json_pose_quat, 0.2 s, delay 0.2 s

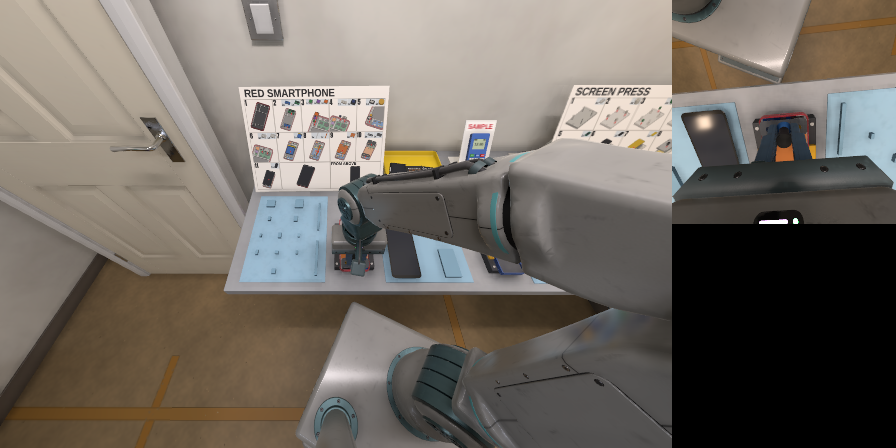R 230 246 50, 0 -1 -100, -43 90 -1, 19. Base. Head 26 55. Camera -11 182 553, 52 25 -82, 44 -90 0
{"arm": {"position": [0.230, 0.246, 0.050], "rotation": [0.000, -0.220, 0.975, -0.003], "gripper": 0.019}, "base": [0.000, 0.000, 0.000], "head": [0.452, 0.959]}

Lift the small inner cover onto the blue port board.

{"arm": {"position": [0.230, 0.246, 0.040], "rotation": [0.001, -0.221, 0.975, -0.002], "gripper": 0.000}}
